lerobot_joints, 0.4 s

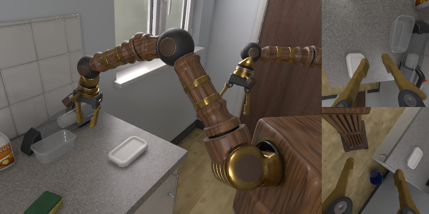R joints 118 6 82 82 136 77 -86, 386 96 235, -24 28 -93, 39 90 17, 100. L joints 146 20 -47 80 16 -53 -85, 409 623 189, 10 13 -99, 46 87 16, 34. Torso joints 419. Camera -372 520 677, 86 -18 -48, -17 -98 6
{"right_j1.pos": 118.5, "right_j2.pos": 5.7, "right_j3.pos": 81.9, "right_j4.pos": 82.4, "right_j5.pos": 135.7, "right_j6.pos": 77.2, "right_j7.pos": -85.9, "right_grip.pos": 100, "left_j1.pos": 145.7, "left_j2.pos": 19.9, "left_j3.pos": -47.5, "left_j4.pos": 80.3, "left_j5.pos": 16.4, "left_j6.pos": -53.5, "left_j7.pos": -84.6, "left_grip.pos": 34, "t1.pos": 418.6}

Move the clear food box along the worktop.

{"right_j1.pos": 110.2, "right_j2.pos": 6.6, "right_j3.pos": 80.8, "right_j4.pos": 81.9, "right_j5.pos": 137.6, "right_j6.pos": 64.9, "right_j7.pos": -78.4, "right_grip.pos": 100, "left_j1.pos": 137.1, "left_j2.pos": 36.4, "left_j3.pos": -40.3, "left_j4.pos": 61.9, "left_j5.pos": 11.4, "left_j6.pos": -49.3, "left_j7.pos": -100.9, "left_grip.pos": 34, "t1.pos": 418.6}
